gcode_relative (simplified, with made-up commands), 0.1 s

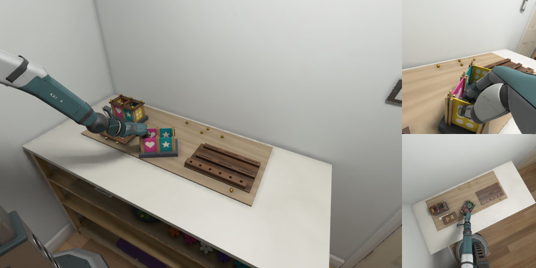R 25 -624 100, 38 -40 -83, -65 -76 7, 0, tips 15 39 124, 24 52 126, 6 52 125. Base. Camera -688 -236 724, 53 -58 -62, -71 -70 4

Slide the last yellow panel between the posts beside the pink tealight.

G91 G1 X0.0 Y0.0 Z0.0 A0.0 B0.0 C0.0 S1.0
M100 (thumb) 0.0 -3.3 0.5
M100 (index) 0.0 2.0 0.5
M100 (middle) 0.1 2.1 0.5
